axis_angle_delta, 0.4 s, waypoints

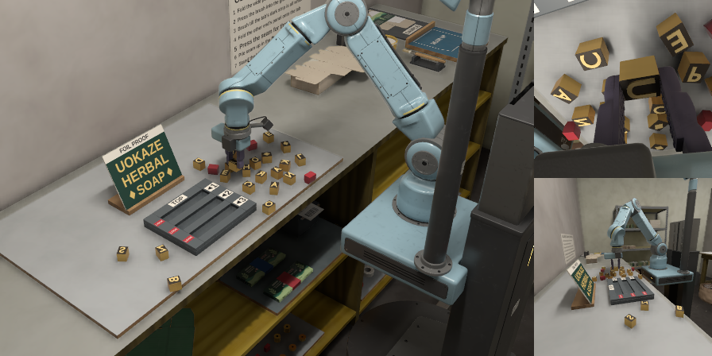R 471 269 88, -1 0 -100, 100 -5 -1, 26. Camera -496 1366 1064, 51 -64 -57, -78 -62 0

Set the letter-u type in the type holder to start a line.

position: 1.6 9.1 -0.5; rotation: 0.03 -0.08 1.00 2.5; gripper: 0.0
